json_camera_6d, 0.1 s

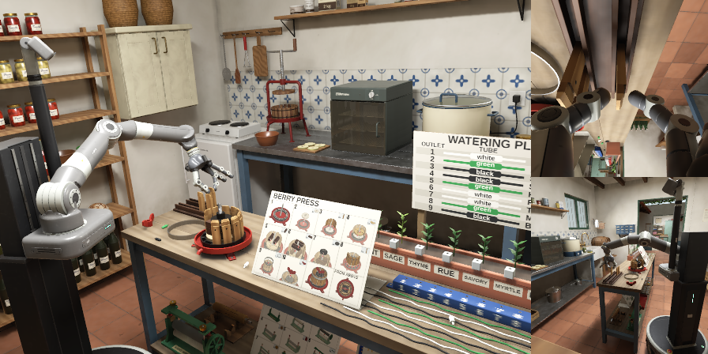R -262 53 2152, 43 90 -1, 64 -30 71, 23, tips 0 -24 176, 30 124 157, 0 22 178, -30 125 157. Base. Camera 799, -8 -95 -30
{"arm": {"position": [-0.262, 0.053, 2.152], "rotation": [-0.635, 0.308, 0.708, 0.642, -0.301, 0.706], "gripper": 0.023, "thumb": [0.000, -0.024, 0.176], "index": [0.030, 0.124, 0.157], "middle": [0.000, 0.022, 0.178], "ring": [-0.030, 0.125, 0.157]}, "base": [0.000, 0.000, 0.000]}

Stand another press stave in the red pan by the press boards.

{"arm": {"position": [-0.262, 0.053, 2.152], "rotation": [-0.635, 0.308, 0.708, 0.641, -0.301, 0.706], "gripper": 0.021, "thumb": [0.000, -0.022, 0.176], "index": [0.030, 0.125, 0.158], "middle": [0.000, 0.020, 0.178], "ring": [-0.030, 0.125, 0.157]}, "base": [0.000, 0.000, 0.000]}
